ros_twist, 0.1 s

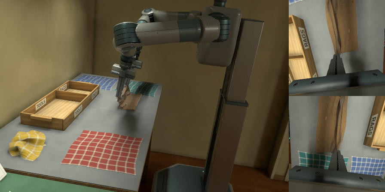R 530 -124 85, 15 0 -99, 99 0 15, 2. L 533 118 85, 15 0 -99, -99 1 -15, 2. Base. Camera 254 1526 604, 9 -94 -34, -99 -13 10

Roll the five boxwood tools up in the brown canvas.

right_twist: {linear: {x: -0.106, y: -0.009, z: 0.025}, angular: {x: 0.03, y: -0.32, z: 0.00}}
right_gripper: {position: 0.004}
left_twist: {linear: {x: -0.099, y: -0.003, z: 0.023}, angular: {x: -0.02, y: -0.28, z: 0.00}}
left_gripper: {position: 0.003}
cmd_vel: {linear: {x: 0.000, y: 0.000}, angular: {z: 0.00}}
